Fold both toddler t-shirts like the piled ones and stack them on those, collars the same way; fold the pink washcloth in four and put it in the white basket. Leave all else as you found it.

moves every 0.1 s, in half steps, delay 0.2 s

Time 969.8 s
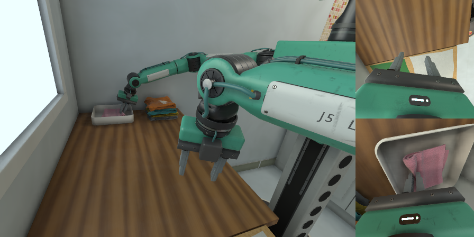C524 R421605485463593500413466465008e527526513 L515567320493599514599508492059e587514248

hold
R503496497
R501496496
hold
hold
hold
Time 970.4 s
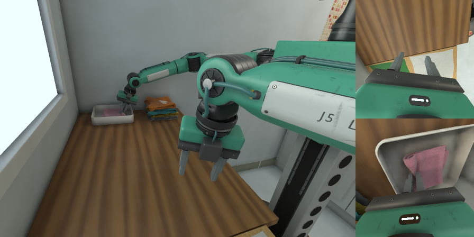C524 R421604485463593500413465465008e527526513 L515567320493599514599508492059e587514248

R504502499500500497500
R506504500501500493509
R507504501501500493500
R507500501501500493512
R508498503
R507494501501502499507
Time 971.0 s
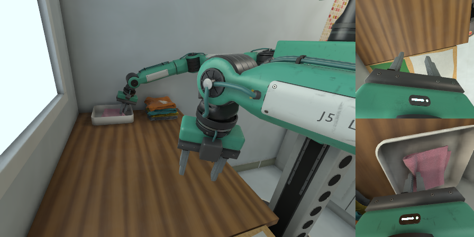C524 R422606485467594500412469464019e526527511 L514567320493599514599508492059e587514248

R508492503501502499500
R510488501
R508482503500500497500e497488497
R507476501501500496504
R504470499
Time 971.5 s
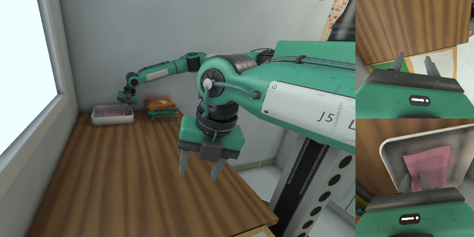C524 R424604486470595501411472465029e526525512 L515567320493599514599508492059e587514248

R506468497501500499504
R506462497
R506456497501500499505
R507452496
R506446494500500497504
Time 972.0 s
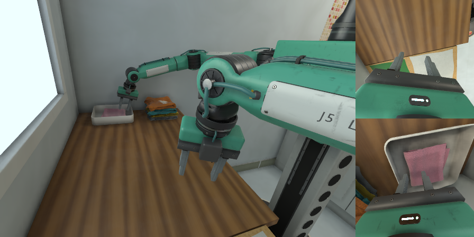C524 R425597485471596502410474464042e527521514 L515567320493599514599508492059e587514248

R506442494
R506438494501502499505
R507432493501502499500e496472496 Le496502504
R507432490e494470494
R504454493
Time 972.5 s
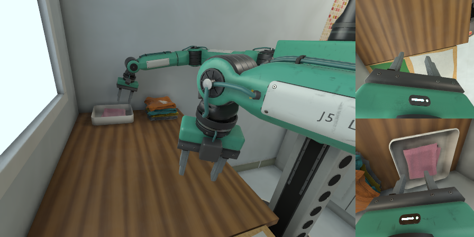C524 R426583484473596503410476465051e528516515 L515567320493599514599508492059e587514248

hold
hold
hold
R517484497503500497506 L503498500500500500505
R531468495504500496515 L503498500500500500511
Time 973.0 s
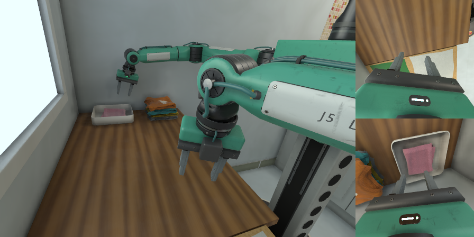C524 R426575483473596503409476465051e528513515 L514567320493599514599508492059e587514248

R542456492506500494500
R548452489507502493511 L503498497500500500508
R555450485506502492500
R561450479506502492511 L501500499501500501507
R568454475509502492500
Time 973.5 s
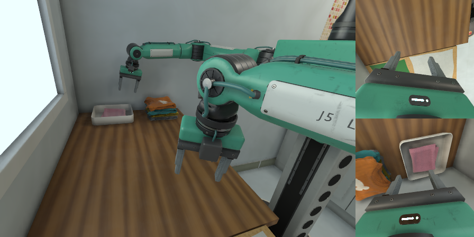C524 R435566481478597507408482465077e531509519 L515567320493599514599508492078e587514248

R569458471510502490507 L503498500500500500508
R574464467511502492500e507480504
R574468464513502493507e504482501 L501498499500500500507
R575470459513502496500e501484499
R574474455513502496505e497486494 L504498499500500500506
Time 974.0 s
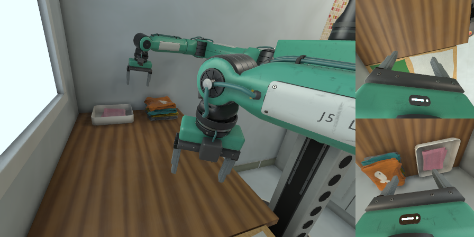C524 R453556474485598516407491465101e535505523 L514567320493599515599508492100e587515248

R572478454511502494500e492486489
R568482455510502496503 L503498500499500501504
R560488458510502496500
R550492465509502497500
R530494479
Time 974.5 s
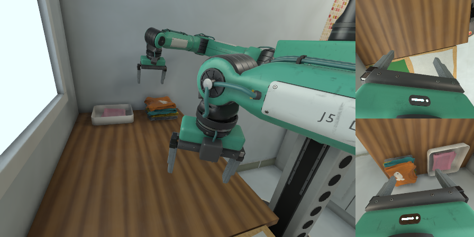C524 R471551463488596526406498466110e534502521 L515567320493599514599508492110e587515248

hold
R504498499
hold
hold
hold
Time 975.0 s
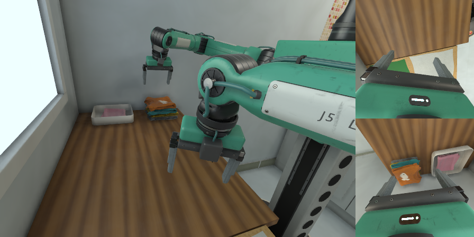C524 R476550459490595529406500467110e534501520 L515567320493599514599508492110e587515248

hold
hold
hold
hold
hold
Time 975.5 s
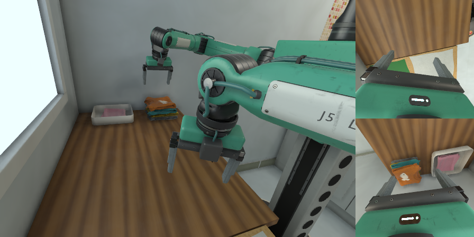C524 R476550459490595529406500467110e534501520 L515567320493599514599508492110e587515248

hold
hold
hold
hold
hold
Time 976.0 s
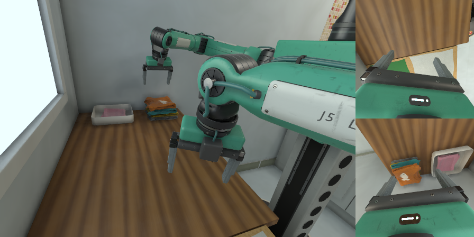C524 R476550459490595529406500467110e534501520 L515567320493599514599508492110e587515248

done
